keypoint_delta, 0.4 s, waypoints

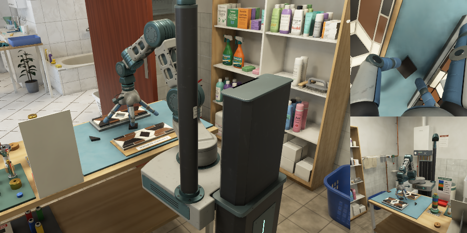R -233 610 1300, 0 100 0, -25 0 97, 51, tips 0 -35 158, 124 0 138, 0 34 158, -124 0 138. Base. Camera 1510, -1 42 91, 100 3 0

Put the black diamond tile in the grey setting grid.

R504508499500500498502501498i500500500m500500500r500500500 B500500500
